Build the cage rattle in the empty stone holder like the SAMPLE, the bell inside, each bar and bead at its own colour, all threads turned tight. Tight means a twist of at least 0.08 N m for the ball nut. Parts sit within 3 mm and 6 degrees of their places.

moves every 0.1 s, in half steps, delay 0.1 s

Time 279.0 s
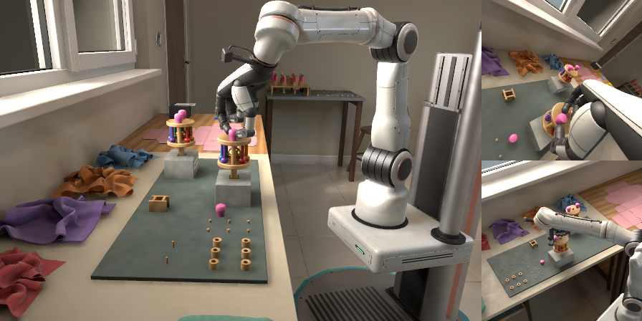C517 R497552475500600501447499585018t524539654i524594657m509561601r486557588l469557579e603494509

R499498503499440498500m500500503l501498504
R499498506498414501500r500500503l501500503
R501498504497406502500r500500503
R499498503497408502500r500500503
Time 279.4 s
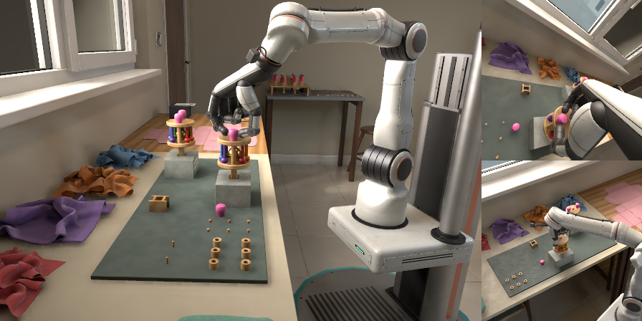C517 R496553475501600502415500552018t524539654i524594657m509562605r486557592l470555584e612493515

R498496501497420502500
R500496500497432502500
R501498502498436504500
R499498503498440504500
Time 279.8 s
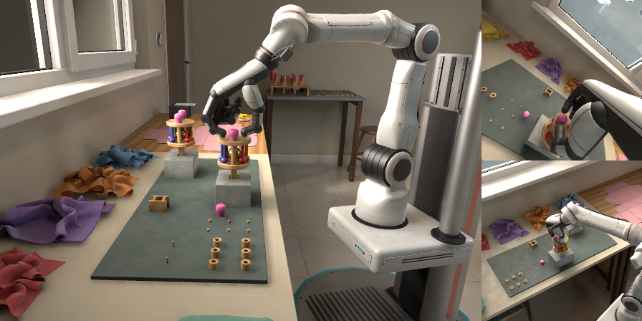C517 R496552475501600502400502496018t524539654i524594657m509562605r486557594l470555584e622493520

R498498501497444502500
R498498501496444501500
R498498501497444499500
R497498499498442501500
